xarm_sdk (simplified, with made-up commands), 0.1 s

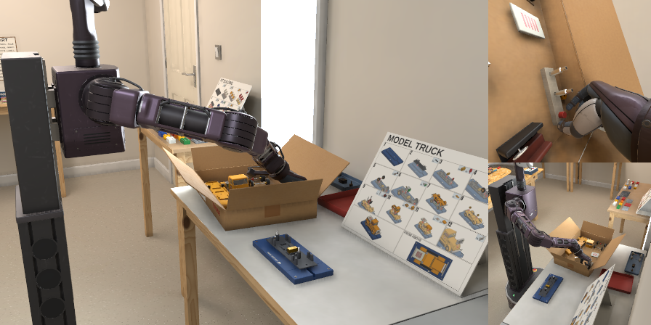R 606 -137 36, 13 -31 -94, 92 40 0, 13, tips 13 21 104, 13 57 105, 6 37 62, -8 34 56, -18 33 50. Base. Camera -109 -1347 575, 39 88 -28, 91 -41 -1
arm.set_servo_cartesian([606.1, -137.1, 35.6, -179.9, 19.8, 113.8])
arm.set_gripper_position(140)
arm.move_thumb(12.6, 21.2, 104.2)
arm.move_index(13.0, 57.2, 105.1)
arm.move_middle(5.7, 36.9, 62.0)
arm.move_ring(-8.4, 33.6, 55.5)
arm.move_little(-18.0, 32.6, 50.0)
base.move(0.0, 0.0, 0.0)

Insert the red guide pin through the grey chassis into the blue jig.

arm.set_servo_cartesian([606.2, -137.7, 29.2, -180.0, 19.8, 113.8])
arm.set_gripper_position(141)
arm.move_thumb(12.7, 21.1, 104.2)
arm.move_index(12.5, 56.8, 105.4)
arm.move_middle(5.6, 36.9, 62.0)
arm.move_ring(-8.5, 33.7, 54.9)
arm.move_little(-17.7, 32.6, 50.1)
